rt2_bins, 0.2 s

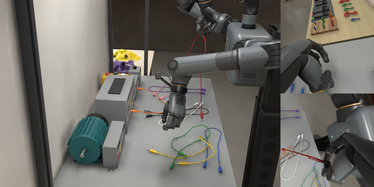R 259 -21 439, 30 33 -90, -78 -46 -43, 0, tips 18 36 108, 24 48 109, 6 45 63, -14 43 56. L 411 471 201, 37 -6 -93, 29 -94 18, 9, tips 17 -28 107, 26 -64 109, 6 -44 75, -13 -40 66. Base. Camera 388 1640 847, 9 -91 -40, -99 -11 1

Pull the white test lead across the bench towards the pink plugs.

0 128 128 129 128 128 128 255 128 128 128 128 128 128 128 128 128 128 128 128 128 128 128 128 128 128 229 128 128 128 128 128 128 128 128 128 128 128 128 128 128 128
